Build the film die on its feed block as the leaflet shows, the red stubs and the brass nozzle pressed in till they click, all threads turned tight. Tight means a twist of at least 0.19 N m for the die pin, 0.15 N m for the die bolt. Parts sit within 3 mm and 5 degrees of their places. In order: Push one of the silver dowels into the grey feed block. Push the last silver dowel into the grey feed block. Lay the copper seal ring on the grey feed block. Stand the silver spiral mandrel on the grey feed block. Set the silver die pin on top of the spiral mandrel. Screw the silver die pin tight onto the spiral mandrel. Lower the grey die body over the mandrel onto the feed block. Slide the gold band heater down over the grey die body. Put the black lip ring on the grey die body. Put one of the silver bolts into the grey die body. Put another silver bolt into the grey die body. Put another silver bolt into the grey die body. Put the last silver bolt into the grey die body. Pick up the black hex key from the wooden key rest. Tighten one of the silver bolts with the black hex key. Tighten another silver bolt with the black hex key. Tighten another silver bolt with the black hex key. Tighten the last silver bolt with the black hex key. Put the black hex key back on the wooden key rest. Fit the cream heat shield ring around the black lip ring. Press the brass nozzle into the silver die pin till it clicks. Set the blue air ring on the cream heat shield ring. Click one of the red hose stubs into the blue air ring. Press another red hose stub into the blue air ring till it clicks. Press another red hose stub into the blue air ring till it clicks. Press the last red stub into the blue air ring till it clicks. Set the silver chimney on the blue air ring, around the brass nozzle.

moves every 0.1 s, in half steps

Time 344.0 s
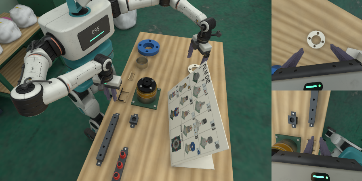C553 R462689380501600500403501526026e415604322 L587690445499600500529500404123e540611502

R454470404e378498475 L547554512
R454470404e377500485 L518554503
R454470404e384506497 L503536501
R455472406
R461474416
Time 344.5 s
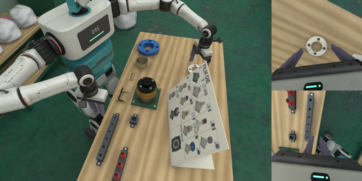C553 R448680352501600501403501526026e382606319 L593700447500600500526500404128e541616498

R469478432
R484488461
hold
hold
hold
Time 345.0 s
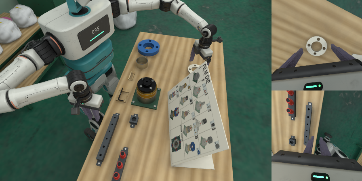C553 R445678345501600500403501526026e374608321 L594700447500600500526500404128e541616498

R500500500 L502512499
L503524501
L503530501
L503526501
L502514499
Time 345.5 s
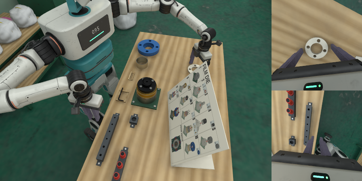C553 R445678345501600500403501526026e374608321 L594706447500600500526500404128e541619497

hold
L501500502
L501500502500500500468
hold
hold
hold
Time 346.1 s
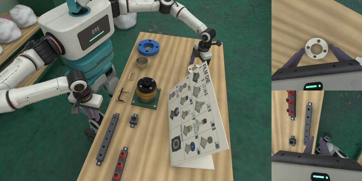C553 R445678345501600500403501526026e374608321 L594706447500600500526500404107e541619497

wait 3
L500500500500500500496
hold
hold
L500478500
L496456498
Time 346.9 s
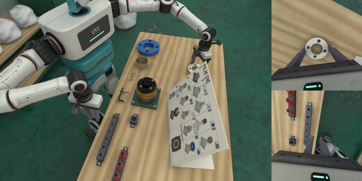C553 R445678345501600500403500526026e374608321 L594705447500600500526500403100e541618497

L480444486500506500500
L460444475500514500500e498462513
L441448463500520500500
L425454456501524502500
L420456452501526502500
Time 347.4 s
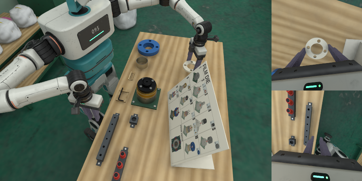C553 R445678345500600500403500526026e374608321 L580689438501600501510500401100e540609501

L420454452500526500500
L419456450498526501500
L419456450499526503500
L419458450501526502500e496472474
L417460452501526502500e495472473
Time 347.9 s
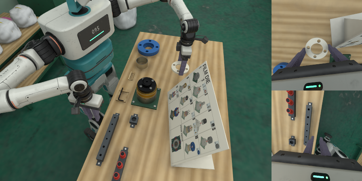C553 R445678345500600500403500526026e374608321 L558678425501600501485501401100e539603498

L416462450501526502500e495474468
L415464448498526501500e495476464
L415466448498526501500
L416468450501526502500
L416470450501526502500
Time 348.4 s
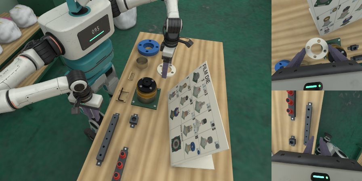C553 R445678345500600500403500526026e374608321 L535668411501600501462501408100e538596487

L415472448500526500500
L415472448500526500500e481476441
L415472448498524501500e478476441
L419482450498524501500e479486442
L430496458498522501500e482496446
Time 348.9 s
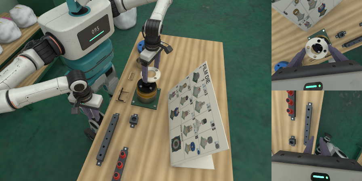C553 R445678345501600500403501526026e374608321 L512662397501600500441501419100e533591471

L460518475e489504467
L485530490500504500500
L497528499
L501520502
L502510499
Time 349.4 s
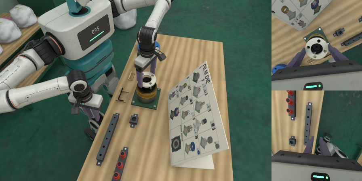C553 R445678345501600500403501526026e374608321 L509668395501600500438501422100e532593466

L502504499
hold
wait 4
L502506499499500503500
L502514499
L502522499
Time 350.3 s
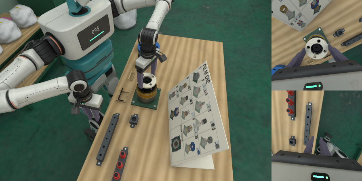C553 R445678345501600500403501526026e374608321 L509670395500600500438500421100e532594466

L500524500
L502518499
L502510499
L501506502
L499504503500502500500
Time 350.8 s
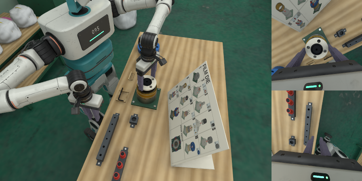C553 R445678345501600500403501526026e374608321 L510674395500600500438500422100e533597465

L498502501500500500500
hold
L497502499
L497502499500502500500
L499506498
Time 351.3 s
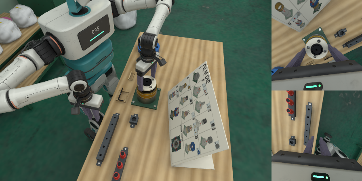C553 R445678345501600500403501526026e374608321 L509675395500600500438500422100e533597465

L500510500
L498508501501498502500
hold
hold
L498496501
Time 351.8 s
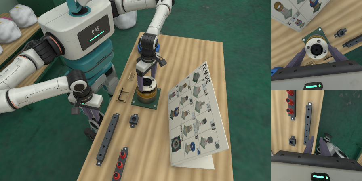C553 R445678345501600500403501526026e374608321 L509675395499600500438499422100e533597465

L498486501
L498484501
hold
hold
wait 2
L500502500
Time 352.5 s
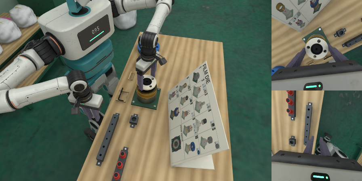C553 R445678345501600500403501526026e374608321 L509673395500600500438500422100e533596465

L502504499502500499500
L503504498
L503502498500498500500
L501502502499500498500
L501502502499502498500
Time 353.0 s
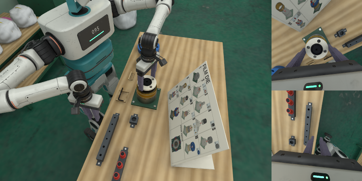C553 R445678345501600500403501526026e374608321 L510674395500600501438501421100e533597465

L498502501
L497502499500498500500
hold
L499502498500502500500
L499506498
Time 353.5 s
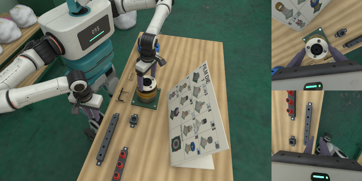C553 R445678345501600500403501526026e374608321 L509675395501600501438501421100e533597465

L500510500
hold
hold
hold
L500506500501498502524
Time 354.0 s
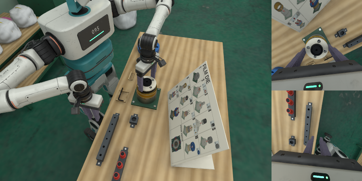C553 R445678345501600500403501526026e374608321 L510676395500600500438501422100e533597465

hold
L500506500500500500500
hold
hold
hold
